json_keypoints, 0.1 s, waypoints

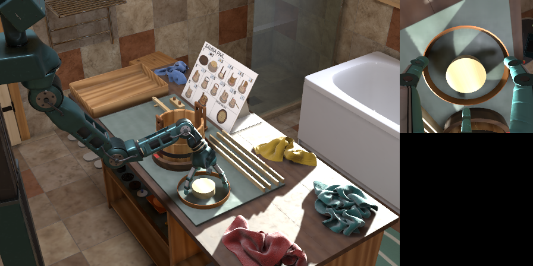R 588 -38 904, 0 0 -100, -83 56 0, 148, tips 0 -87 151, 75 43 151, -75 43 151. Base. Camera 135 -1516 2184, 24 79 -56, 96 -29 -1
{"arm": {"points": [587.8, -38.5, 1023.7, 657.3, -85.3, 903.6, 518.7, 9.3, 903.9], "thumb": [0.0, -86.9, 151.0], "index": [75.1, 43.4, 151.1], "middle": [-75.3, 43.5, 150.9]}, "base": [0.0, 0.0, 0.000]}

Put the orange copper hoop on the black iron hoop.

{"arm": {"points": [588.3, -38.7, 997.6, 657.4, -85.2, 877.1, 518.7, 9.2, 878.0], "thumb": [0.0, -86.5, 151.0], "index": [74.9, 43.4, 151.4], "middle": [-75.2, 43.4, 150.7]}, "base": [-0.3, 0.0, -0.001]}
